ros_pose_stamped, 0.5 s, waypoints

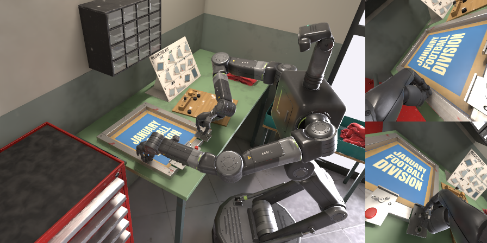R 391 -146 65, 0 0 -100, 75 -66 1, 5, tips 15 32 124, 16 62 125, 7 43 72, -10 41 64, -21 39 58. L 640 45 40, 2 -1 -100, -47 88 -1, 0, tips 13 -48 121, 21 -45 123, 5 -49 124, -12 -51 122, -28 -88 110. Base. Camera 515 948 975, -1 -79 -61, -100 -2 5
right_pose: {position: {x: 0.3913, y: -0.1456, z: 0.0645}, orientation: {x: 0.912, y: 0.410, z: 0.001, w: 0.002}}
right_gripper: {position: 0.0053}
right_thumb: {thumb_x: 0.0153, thumb_y: 0.0323, thumb_z: 0.1240}
right_index: {index_x: 0.0157, index_y: 0.0618, index_z: 0.1251}
right_middle: {middle_x: 0.0065, middle_y: 0.0434, middle_z: 0.0720}
right_ring: {ring_x: -0.0095, ring_y: 0.0409, ring_z: 0.0639}
right_little: {little_x: -0.0212, little_y: 0.0393, little_z: 0.0579}
left_pose: {position: {x: 0.6400, y: 0.0450, z: 0.0401}, orientation: {x: -0.244, y: 0.970, z: -0.006, w: 0.007}}
left_gripper: {position: 0.0000}
left_thumb: {thumb_x: 0.0130, thumb_y: -0.0482, thumb_z: 0.1214}
left_index: {index_x: 0.0208, index_y: -0.0446, index_z: 0.1230}
left_middle: {middle_x: 0.0051, middle_y: -0.0491, middle_z: 0.1235}
left_ring: {ring_x: -0.0121, ring_y: -0.0508, ring_z: 0.1217}
left_little: {little_x: -0.0276, little_y: -0.0881, little_z: 0.1096}
base: {forward: 0.0000, left: 0.0000, turn_left: 0.000}

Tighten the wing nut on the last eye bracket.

right_pose: {position: {x: 0.3915, y: -0.1458, z: 0.0758}, orientation: {x: 0.659, y: 0.752, z: -0.001, w: 0.000}}
right_gripper: {position: 0.0067}
right_thumb: {thumb_x: 0.0152, thumb_y: 0.0312, thumb_z: 0.1240}
right_index: {index_x: 0.0157, index_y: 0.0631, index_z: 0.1251}
right_middle: {middle_x: 0.0065, middle_y: 0.0434, middle_z: 0.0731}
right_ring: {ring_x: -0.0102, ring_y: 0.0398, ring_z: 0.0664}
right_little: {little_x: -0.0212, little_y: 0.0393, little_z: 0.0599}
left_pose: {position: {x: 0.6367, y: 0.0475, z: 0.0220}, orientation: {x: -0.244, y: 0.970, z: 0.001, w: 0.002}}
left_gripper: {position: 0.0006}
left_thumb: {thumb_x: 0.0211, thumb_y: -0.0824, thumb_z: 0.0982}
left_index: {index_x: 0.0190, index_y: -0.0274, index_z: 0.1131}
left_middle: {middle_x: 0.0049, middle_y: -0.0383, middle_z: 0.1183}
left_ring: {ring_x: -0.0122, ring_y: -0.0512, ring_z: 0.1218}
left_little: {little_x: -0.0275, little_y: -0.0875, little_z: 0.1101}
